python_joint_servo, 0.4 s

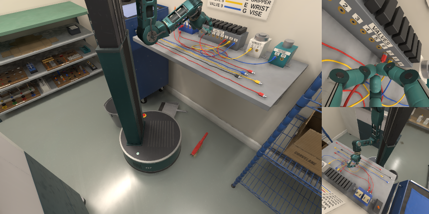R joints -30 -10 126 32 -85 54, 394 237 996, 72 34 -60, 65 -65 40, 4, tips 0 -7 152, 8 5 154, -13 7 152. Torso joints 789. Base. Camera 162 -794 1391, -5 69 -72, 100 4 -3
arm.servo_j([-0.523, -0.180, 2.201, 0.550, -1.477, 0.937])
arm.gripper.move(0.004)
arm.move_thumb(0.000, -0.007, 0.152)
arm.move_index(0.008, 0.005, 0.154)
arm.move_middle(-0.013, 0.007, 0.152)
torso.move(0.789)
base.move(0.000, 0.000, 0.000)

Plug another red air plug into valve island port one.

arm.servo_j([-0.753, -0.135, 2.076, 0.569, -1.437, 0.891])
arm.gripper.move(0.000)
arm.move_thumb(0.000, 0.002, 0.147)
arm.move_index(0.007, 0.004, 0.153)
arm.move_middle(0.002, -0.001, 0.143)
